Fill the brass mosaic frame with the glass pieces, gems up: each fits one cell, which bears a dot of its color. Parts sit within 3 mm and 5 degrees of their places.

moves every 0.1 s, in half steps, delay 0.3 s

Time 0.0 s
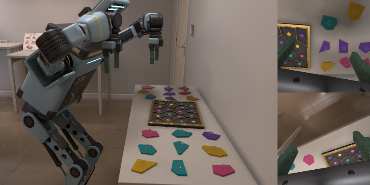C517 R476560538500600500526500597110e432527479 L526563608500600500526500597110e509520682

hold
R500494500e516518498 L500494500e510514498
R498478502e540538497 L498478500e521530493
R500462502500500498500e554542502 L500460500500500498500e524530488
R502452500e541516507 L500452500e517516484
R500452498e518486508 L500452498e512508481
R498460500e501468504 L498460498e508504482
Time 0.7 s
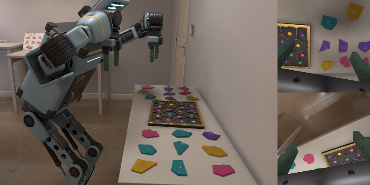C517 R476557538501600500526500597110e436531479 L526559608500600500526500597110e511523682

R500474500e494466501 L500476500e505504487
R502494500500500502500 L502498500500500502500e506514490
R502502500 Le505516493
hold
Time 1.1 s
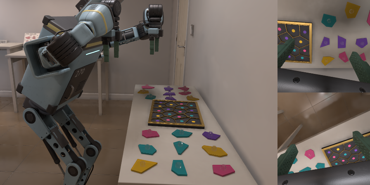C517 R476548538501600500526500596110e441530480 L526550608501600499526501597110e514525678

hold
hold
hold
B503497502
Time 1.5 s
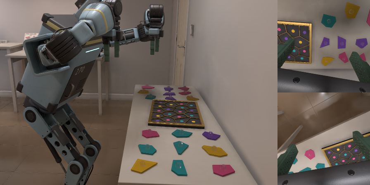C517 R476548538500600500526500596110e440528480 L526550608500600499526501597110e515528677

B508492505
B513486509
B518481511
B522477514
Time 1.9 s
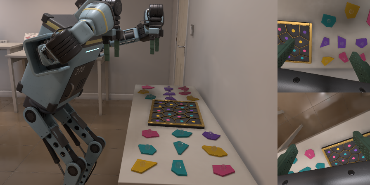C517 R477547538501600500526500597110e441528479 L527550608500600499525501597110e515528677

B526473516
B529470519
B532467520
B534465522
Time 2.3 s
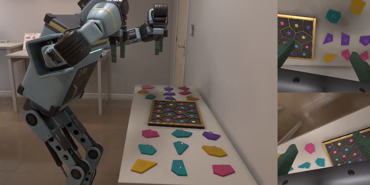C517 R486547530501600500522500597110e450528472 L533550602500600499522501598110e518528671

B535464522
B536464523
B536464522
B534465522
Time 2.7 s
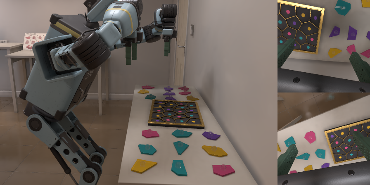C517 R501547518500600500516500599110e468528458 L544550592500600499516501599110e524528661

B532467521
B530469519
B527472517
B524476515
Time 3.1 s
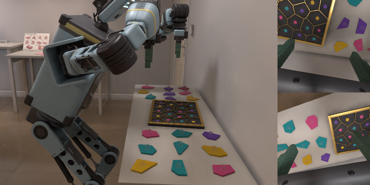C517 R517547507500600500511500599110e490528444 L555550584500600499510501599110e532528651

B520480513
B515484510
B510489507
hold
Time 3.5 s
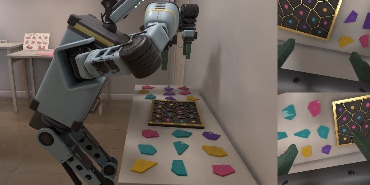C517 R532547498500600500505500600110e508528435 L566550577500600499504501600110e539528643

hold
hold
hold
hold
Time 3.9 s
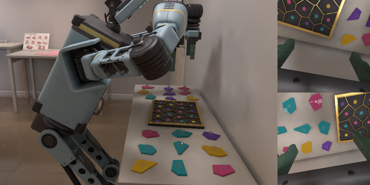C517 R537547495500600500503500600110e515528431 L569550575500600500503500600110e542528640

hold
hold
hold
B498500500
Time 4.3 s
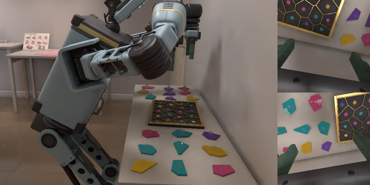C517 R536547496500600500503500600110e514528431 L569550576500600499503501600110e541528640

B489500500
B475500500
B464500501
B464500501
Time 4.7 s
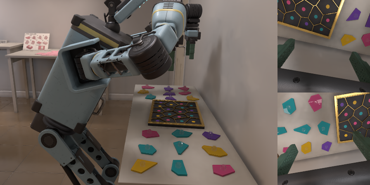C517 R536547496500600500503500600110e514528431 L568550576500600499503501600110e541528640

B476500500
hold
hold
hold
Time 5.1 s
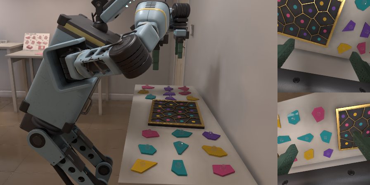C517 R523547496501600500503500600110e502528431 L555549576500600499503501600110e528528641

hold
hold
hold
hold
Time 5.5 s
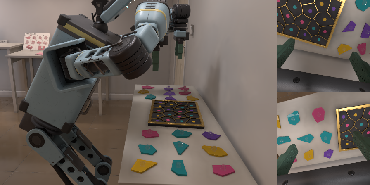C517 R522548496500600500503500600110e500528431 L555550576500600499502501600110e526528641

R502506494500500500460 L502506506500500500460
R496514486500500500460e480500484 L498514514500500500460e494496522
R492530470500506500460e458498467 L498530526500502500460e485492538
R493546454500512500460e441504455 L497546542500504500460e479490554
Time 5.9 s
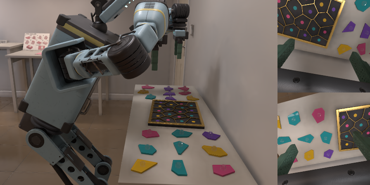C517 R522547496500600500503500600110e500528431 L554550576500600499503501600110e526528641

R491566438500522500460e431526447 L497564556500508500460e471496568
R489578428500530500468e423544445 L497576566500510500471e465496573
R489588426500536500500e419550451 L495586568500512502500e467516571
R489590428500538500500e417546457 L495588566500512502500
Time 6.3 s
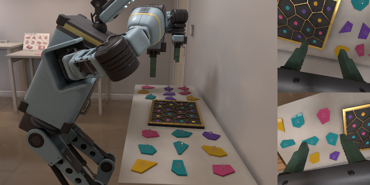C517 R520554490500600500507500600063e492529425 L553556581500600500504500600060e524527648

R489592432500538500500e417540463 L497592564502512500500
R491594436500538500500 L497592560502512500500
R491598442500536500500 L495594552500512500500
R491598450500536500500 L497596544500512500500
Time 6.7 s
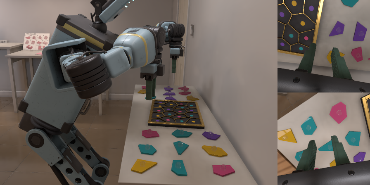C517 R518574472500600500535500594031e475538415 L553576597500600500513500599031e517530663

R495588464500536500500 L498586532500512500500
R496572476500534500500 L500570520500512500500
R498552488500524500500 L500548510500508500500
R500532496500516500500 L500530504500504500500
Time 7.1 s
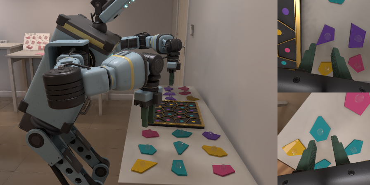C517 R516595460500600500560500580031e459545410 L552596608500600500522500598031e511541673

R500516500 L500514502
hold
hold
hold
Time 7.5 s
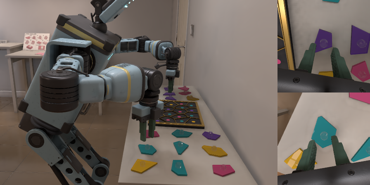C517 R515605458500600500572500569031e456547410 L552606610500600500528500596031e510547674

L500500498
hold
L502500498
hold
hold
